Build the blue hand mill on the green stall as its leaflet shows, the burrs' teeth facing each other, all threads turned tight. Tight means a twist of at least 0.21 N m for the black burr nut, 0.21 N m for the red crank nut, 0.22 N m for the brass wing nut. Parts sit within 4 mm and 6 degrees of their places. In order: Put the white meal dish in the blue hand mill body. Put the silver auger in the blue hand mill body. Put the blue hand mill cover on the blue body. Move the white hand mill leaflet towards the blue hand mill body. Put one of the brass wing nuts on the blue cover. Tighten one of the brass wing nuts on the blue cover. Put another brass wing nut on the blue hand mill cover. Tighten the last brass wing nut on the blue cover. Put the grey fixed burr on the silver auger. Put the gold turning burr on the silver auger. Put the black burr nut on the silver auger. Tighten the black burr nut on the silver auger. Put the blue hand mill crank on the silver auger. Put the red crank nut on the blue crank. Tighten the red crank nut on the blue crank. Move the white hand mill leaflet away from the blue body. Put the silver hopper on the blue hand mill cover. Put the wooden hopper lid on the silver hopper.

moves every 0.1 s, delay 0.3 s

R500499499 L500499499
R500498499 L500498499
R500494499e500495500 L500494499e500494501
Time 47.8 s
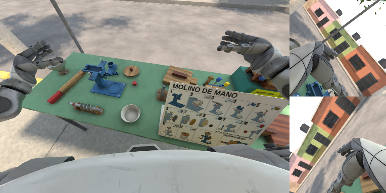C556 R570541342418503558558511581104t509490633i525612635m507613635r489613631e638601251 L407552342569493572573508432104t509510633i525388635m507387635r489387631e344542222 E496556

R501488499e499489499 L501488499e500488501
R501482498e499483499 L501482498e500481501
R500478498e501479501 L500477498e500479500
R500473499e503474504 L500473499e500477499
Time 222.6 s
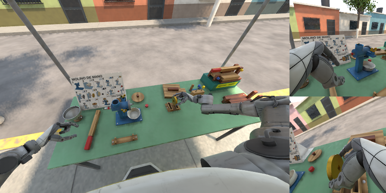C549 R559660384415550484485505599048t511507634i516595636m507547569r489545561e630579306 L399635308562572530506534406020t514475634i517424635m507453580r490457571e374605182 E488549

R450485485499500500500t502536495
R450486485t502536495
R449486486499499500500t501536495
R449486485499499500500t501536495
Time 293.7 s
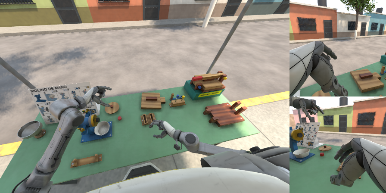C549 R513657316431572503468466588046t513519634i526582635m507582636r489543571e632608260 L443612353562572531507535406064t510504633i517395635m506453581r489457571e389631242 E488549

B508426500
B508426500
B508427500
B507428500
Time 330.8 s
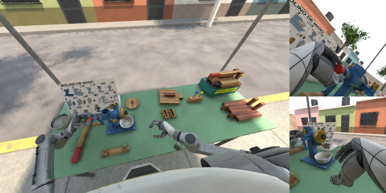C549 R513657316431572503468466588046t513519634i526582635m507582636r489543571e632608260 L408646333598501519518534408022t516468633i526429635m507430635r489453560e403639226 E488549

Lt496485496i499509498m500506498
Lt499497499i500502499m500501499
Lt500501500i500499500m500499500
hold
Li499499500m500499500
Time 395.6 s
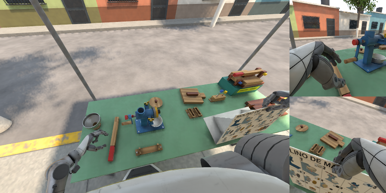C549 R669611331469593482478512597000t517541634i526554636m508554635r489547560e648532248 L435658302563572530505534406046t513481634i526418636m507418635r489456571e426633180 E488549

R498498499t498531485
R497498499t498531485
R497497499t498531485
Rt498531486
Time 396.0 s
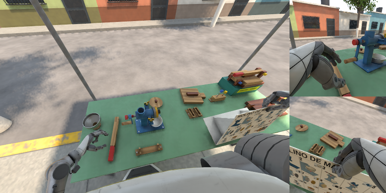C549 R669611331469593482479512597000t517541634i526555636m508554635r489547560e648532248 L435657302563572529505534406046t513481634i526418636m507418635r489456571e426633180 E488549

Rt498531486
Rt498531486
R499500500t498531485
R498505504500501499500t498531485
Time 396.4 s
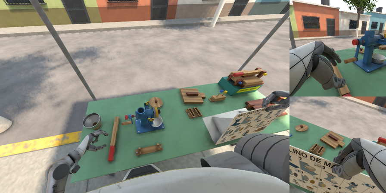C549 R669611331469593482479512597000t517541634i526554636m508554635r489547560e648532248 L436657303563572529505534406046t513481634i526418636m507418635r489456571e426633180 E488549

R497511507500502499500t498531485
R497513506t498531485
R498513505499501499500t498531486
R497509511496500498500t498531486e499489528
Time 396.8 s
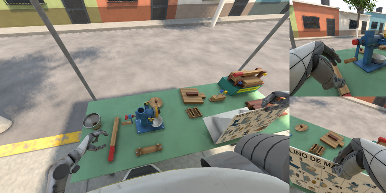C549 R669613332470594482479512597000t517541634i526555636m508554635r489547560e648532250 L435657303563572530505534406046t513481634i526418636m507418635r489456571e426633180 E488549

R495506519492500497500t498531486e493469555
R493507525490500497500t498531485
R492509528489500497500t498531485
R493510527489500497500t498531485e481493566
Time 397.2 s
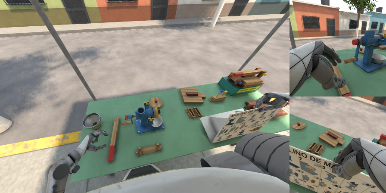C549 R668618336471593478480517597000t517541634i526554636m508554635r489547560e647526263 L435657303563572530505534406046t513481634i526418636m507418635r489456571e426633181 E488549

R493511524490500497500t498530485e483504552
R494510520491500498500t498530486e486511541
R496507516493500498500t498530486e489512530
R497504508t499530486
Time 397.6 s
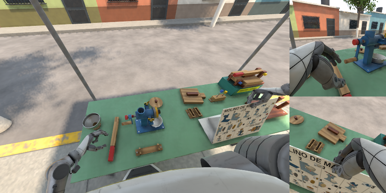C549 R665624348474589462482534592000t517541634i526555636m508554635r489547560e640521290 L436658302563572529505534406046t513481634i526418636m507418635r489456571e426633180 E488549

Rt499531485
Rt499531485i496488494
Rt499531485
Rt499523491i497492497m498490495 L498499501500500501500t500498500i500503500m500502500
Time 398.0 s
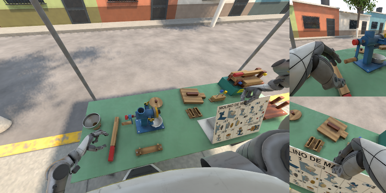C549 R664625353476586456482541590000t517541634i526554635m508553635r489547560e637524299 L436658302563572530505534406046t513481634i526418636m507418635r489456571e426633180 E488549

Rt499507498i499498500m499497499 L489498504502502504500t501494500i500506500m500505500
Rt500501500i500501500m500501500 L479496508503505508500t501495500i500506500m500505500
Rt500500499 L468494514505507512500t501495500i500506500m500505500
Ri501503501m500502500 L459493518506509515500t501495500i500505500m500505500
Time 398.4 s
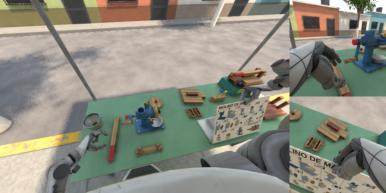C549 R664625353476586456482541590000t517539634i526554635m508553635r489547560e637524299 L434657303562573530503535407041t514479634i526421636m507420635r489456571e424633181 E488549

Rt500501499i500502500m500502500 L454492519506510516500m500505500e451493523
Rt500499500i500503500m500504500 L453491519507510517500t500496499i499503499m500502499e454491524
Rt499496500i499508499m500509500r500498504 L453491518507510518500t501491498i499505499m500504499r500500498e456488524
Rt499492500i500514501m500513500r500499505 L453491518507509518500t500499500i500499500m500501500r500501500
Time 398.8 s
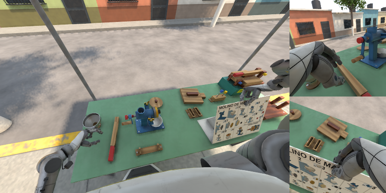C549 R664626353476586456482541590003t516536634i527556636m508555635r489547560e637524299 L420655309551581529486541410030t515473634i526428636m507426635r489456571e405632189 E488549

Rt498490500i500514500m500514500r500499506 L456492517507509517500m500500501
Rt498490500i500513500m499513500r501499506 L460493516506508515500r500500501
Rt499493500r501499505 L469495512504506512500i500499500
Rt499497500r500499504 L479497507503504508500
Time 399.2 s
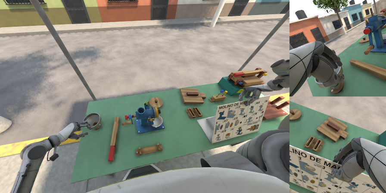C549 R664626352476587456482541590019t515531634i526566636m508566635r489545564e637524298 L400652317534589531463543417022t516468634i525430635m507429635r489457570e387626198 E488549

Rt500500501r500499502 L490498502
R499496500t500502500
R498487504 L500499499500500500500
R496477509e502495494
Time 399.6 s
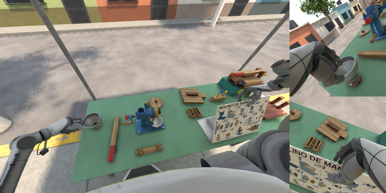C549 R664626352476587456482540590037t514523634i526576635m507576635r489544571e637524298 L388651322523591534450541424026t515470634i526428635m507428636r489456571e381622203 E488549

R490472511e504493488 L499500499
R482472511e507494482
R466478507e509493473
R451485502e511495469
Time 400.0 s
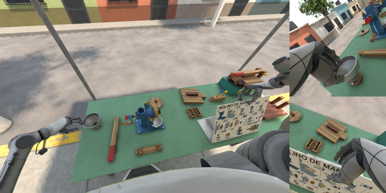C549 R663618356476587456482540590035t514525634i526576635m507576635r489543571e638522295 L388650322523591534450541424026t515470634i526428635m507428636r489456571e380622203 E488549

R443489500e509497472
R442492499501500501500
R441497499502500502500
R442502497503500503500
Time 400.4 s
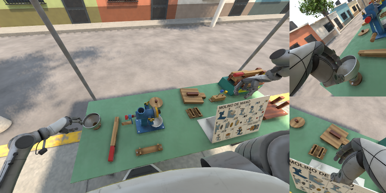C549 R648612358476587456482541590035t514525634i526576635m507576635r489543571e642520283 L388650322523591534450541424026t515470634i526428635m507428636r489456571e380622203 E488549

R443507495503499504500
R445510493504499504500
R445513490505499505500
R446515488506500506500
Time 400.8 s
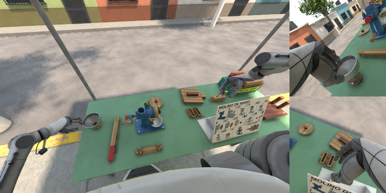C549 R621612358474587459480537591035t514525634i526576635m507576635r489543571e644519278 L388651322523591534450541424026t515470634i526428635m507428636r489456571e381622203 E488549

R447517487507500506500
R449518486507499507500
R453517485507499508500
R459516485508499507500
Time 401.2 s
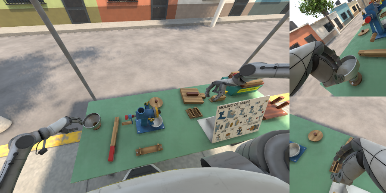C549 R597619354469589465477528593035t514525634i526576635m507576635r489543571e644520278 L388651322523591534450541424026t515470634i526428635m507428636r489456571e381622203 E488549

R469513487507499506500
R481508490504499505500
R491505493503500503500
R494505496502500502500
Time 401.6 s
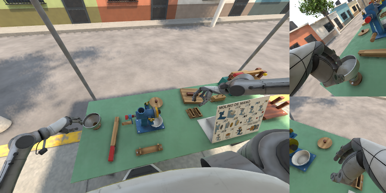C549 R580625349462589474473517595035t514525634i526576635m507576635r489543571e644522280 L388651322523591534450541424026t515470634i526428635m507428636r489456571e381622203 E488549

R495504498502500502500
R494503498503500502500
R492503494502500503500
R492503494502500503500
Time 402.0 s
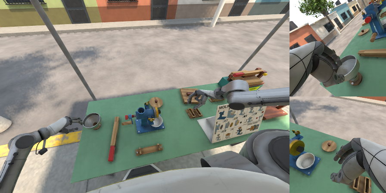C549 R576627348459588476472513595035t514525634i526576635m507576635r489543571e644523281 L388651322523591534450541424026t515470634i526428635m507428636r489456571e381622203 E488549

R493503496502500502500
R493504494502500502500
R493504493502499502500
R493504493502499502500
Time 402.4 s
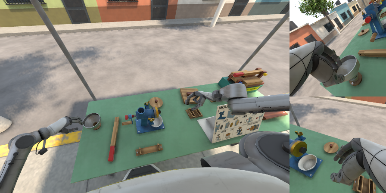C549 R573628347457587478471510595035t514525634i526576635m507576635r489543571e645527281 L388651322523591534450541424026t515470634i526428635m507428636r489456571e381622203 E488549

R493503495502500503500
R492505494503500503500
R490507491505499504500
R489509489506499505500
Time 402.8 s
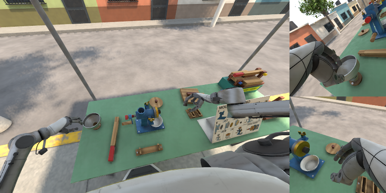C549 R570630345455587480470507595035t514525634i526576635m507576635r489543571e647533278 L388651322523591534450541424026t515470634i526428635m507428636r489456571e381622203 E488549

R490510488506499506500
R490510488506499506500
R489511488506499506500
R491515483508498508500
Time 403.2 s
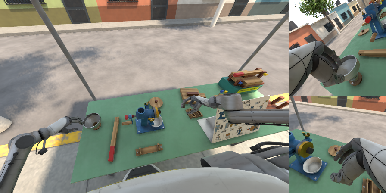C549 R565634341449585486468497595035t514525634i526576635m507576635r489543571e650547271 L388651322523591534450541424026t515470634i526428635m507428636r489456571e381622203 E488549

R497525472513497512500
R505529467515498514500
R510524471512499511500
R509515482507499507500e486531463
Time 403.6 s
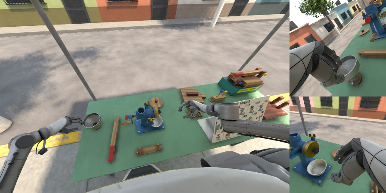C549 R561639336442581493467484593035t514525634i526576635m507576635r489543571e651569253 L388651322523591534450541424026t515470634i526428635m507428636r489456571e381622203 E488549

R504508493503499503500e492515484
Re497505496
hold
hold
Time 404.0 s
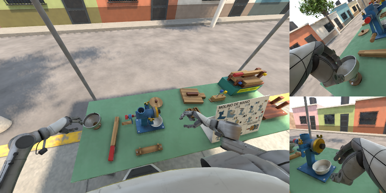C549 R564647327431572504469466589035t514525634i526576635m507576635r489543571e645585236 L388650323523591534450541424026t515470634i526428635m507428636r489456571e380622204 E488549

R500499498 L503506503
L506514508500500501500
L506518510
L505518507
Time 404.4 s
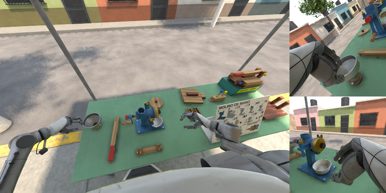C549 R564648327431572503469466589035t514525634i526576635m507576635r489543571e645585235 L389652323523591534450541424026t515470634i526428635m507428636r489456571e381623204 E488549

L503517503e509509504
L501515500
L500514499
L500513500
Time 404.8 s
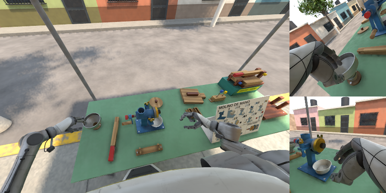C549 R564648327431572503469466589035t514525634i526576635m507576635r489543571e645585235 L391659326522592533449540424026t515470634i526428635m507428636r489456571e384626207 E488549

L500508500
hold
hold
hold
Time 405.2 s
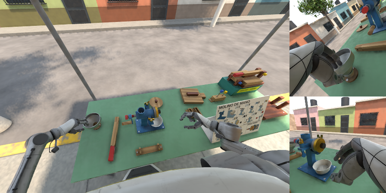C549 R564648327431572503469466589035t514525634i526576635m507576635r489543571e645585235 L391665327522592534450540424026t515470634i526428635m507428636r489456571e386627208 E488549

Lt501496500i500503500m500504500
Lt501495500i500505500m500506500
Lt501495500i500505500
Lt501496500i500505500m500506500
Lt501496500i500505500m500506500
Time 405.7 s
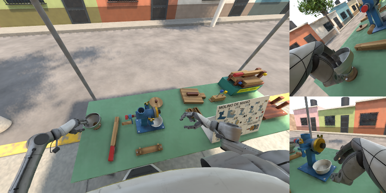C549 R564648327431572503469466589035t514525634i526576635m507576635r489543571e645585235 L391665327522592534449540424020t516467634i526431635m507432636r489456571e386627208 E488549

Lt501496500i500505500m500506500
Lt501496500i500505500m500506500
Lt501496500i500505500m500506500
Lt501496500i500506500
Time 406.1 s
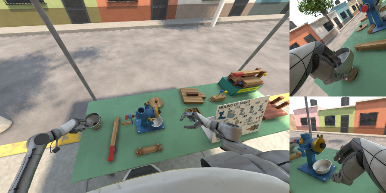C549 R564648327431572503469466589035t514525634i526576635m507576635r489543571e645585235 L391665327522592534449540424008t516462634i526437636m507439636r489456571e386627208 E488549

Lt500500501i500506500m500501499
Lt501489496i498505498m499507496r500500499
Lt503476490i497509495m498513493r500500497
Lt504466483i496513493m498516491
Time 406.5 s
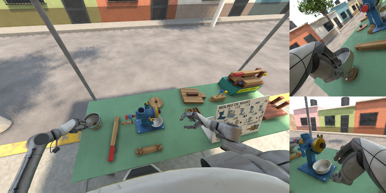C549 R564648327431572503469466589035t514525634i526576635m507576635r489543571e645585235 L391665327522592534449540424001t517460635i526443636m507443636r489456571e386627208 E488549

Lt503469485i497514493m499516491r500500497
Lt503470485i497517492m499516491r500500497
Lt503471486r500500497
L500493499t503470486i495516493r500500497
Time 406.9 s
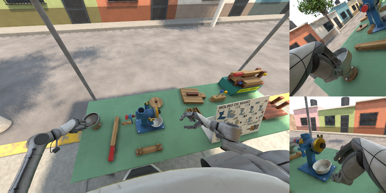C549 R564648327431572503469466589035t514525634i526576635m507576635r489543571e645585235 L391665327522592533449540424000t517456633i525442635m507444635r489456568e386627208 E488549

L500482499t503470485i493514493m497517490r500499497
L500471499t503470485r500499497
L501465499t503470485i497516492r500499497
L509464500501504500500t503471485r500499498
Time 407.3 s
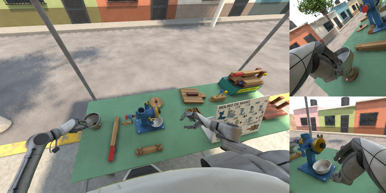C549 R564648327431572503469466589035t514525634i526576635m507576635r489543571e645585235 L391660327522592533449540424000t517457634i524442635m508444635r489456564e385627208 E488549

L524464503501511500500t503471485i498517492
L536464505500516499500t502471486i498518492m498516491r500499499
L541463506500518499500t502471486r500499499e485492527
L542463505500518499500t502471486m498517490e487493531
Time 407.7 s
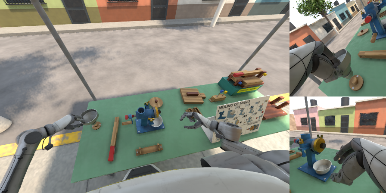C549 R564647327431572503469466589035t514525634i526576635m507576635r489543571e645585236 L396647328524592532444540427000t518456633i524441635m507444635r489455561e380623210 E488549

L542461505501517499500t502471486i501519492m499515491e488492534
L541460504501516499500t501471486i502520491e488491535
L541459505500515499500t501471486i499519491e490491540
L542459505500514499500t501471486i496514494m498518489e493492543
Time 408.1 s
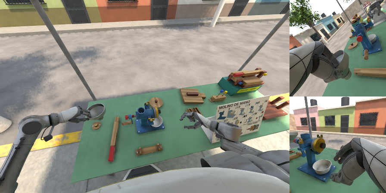C549 R564648327431572503469466589035t514525634i526576635m507576635r489543571e645585235 L413632330531592525428540443000t518456633i523441635m506446635r489454560e373620221 E488549

L542459505500513499500t501471486i498517492e497492545
L543461505500513499500t501471486i493512494
L544463505500512499500t501471486i495514493
L546466505501511499500t501471486i498517492
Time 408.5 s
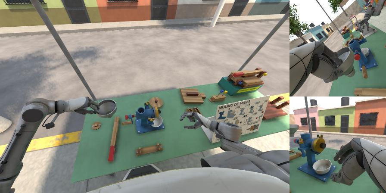C549 R564648326431572503469466589035t514525634i526576635m507576635r489543571e645585235 L431615332535592518418540459000t517456633i527443635m508443636r489454560e370616239 E488549

L548469506501510498500t501472486
L551476506500509498500t501471486
L554485506500508499500t501471486i495514494e527501545
L553497505500506499500t501471486i494513494e532507536
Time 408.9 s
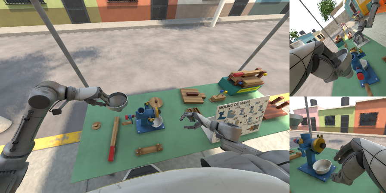C549 R564648326431572503469466589035t514525634i526576635m507576635r489543571e645585235 L451602334538592512412540473000t517456633i527443635m508444636r489454560e373612260 E488549

L549509505501504499500t501471486e532513524
L536517503t501471486i495515493
L518520501t501472486
L504516499t501472486
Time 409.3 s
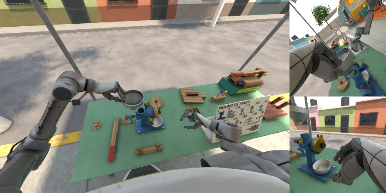C549 R564648326431572503469466589035t514525634i526576635m507576635r489543571e644585235 L473600337539592508410540482000t518456633i526442635m508444636r489454560e384613275 E488549

L499508498t501472486
L499502499500500499500t500472487
Lt500472487
L499499499t500472487
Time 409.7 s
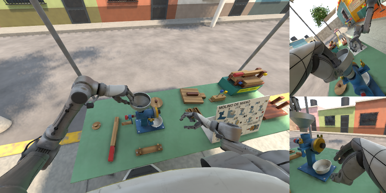C549 R564648326431572503469466589035t514525634i526576635m507576635r489543571e645585235 L478607337539592509410540482000t518456633i526442635m508444636r489454560e388617274 E488549

L499501497502500499500t500472487m497518489
L501506495506500497500t500472487
L501509495507500497500t500472487
L500508496505500498500t500472487
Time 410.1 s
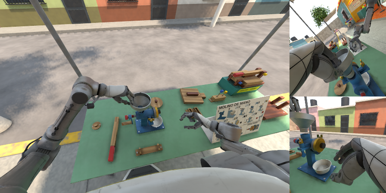C549 R564648326431572503469466589035t514525634i526576635m507576635r489543571e644585235 L478607337540591510411541483000t518456633i526442635m508444636r489454560e388617274 E488549

L500506498t500472487
L500505499t500472487
L499504499t500472487
Lt500472487
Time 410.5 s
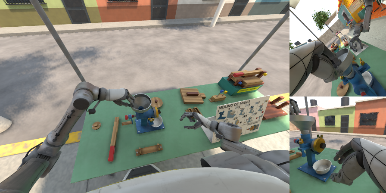C549 R564648326431572503469466589035t514525634i526576635m507576635r489543571e645585235 L478611337542589515411544485000t518456633i526442635m507444636r489454560e389621269 E488549

Lt500472486
Lt500472486
Lt500472487
L499500499t500472487
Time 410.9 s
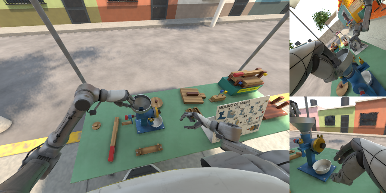C549 R564648326431572503469466589035t514525634i526576635m507576635r489543571e645585235 L478612337542589515411544485000t518456633i526442635m508444636r489454560e389621268 E488549

L499503498t500472487
L499506498t499472487
L499507498t499472487
L499505499t499472487
Lt499472487m497519488
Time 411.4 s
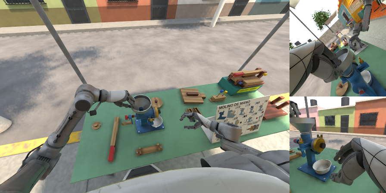C549 R564648326431572503469466589035t514525634i526576635m507576635r489543571e645585235 L478614336542589515411544485000t518456633i526442635m507444636r489454560e389622267 E488549

Lt499472487
Lt499472487
Lt499472487
R497500504500500499500t499496500i500504500m500504500 L500499498500500500500t499486495i498508497m498510495
R493501513500500497500 Lt500499500i500501500m500501500
R487502525499501494500 L499499499t500501500i500499500m500499500
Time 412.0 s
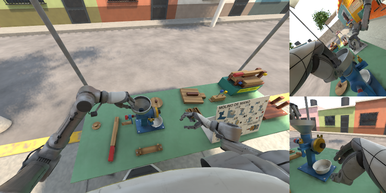C549 R564648326431572503469466589035t514525634i526576635m507576635r489543571e645585235 L478615337542589515411544485000t517456633i526442635m508444636r489454560e389622266 E488549

R482503535498501491500
R478503542497501490500 Lt500500499i500500499m500499499
R477501546497501489500 Lt500500499i500499499m500499499
R477499547498502489500 Lt499504499i500495499m500495499r500500501
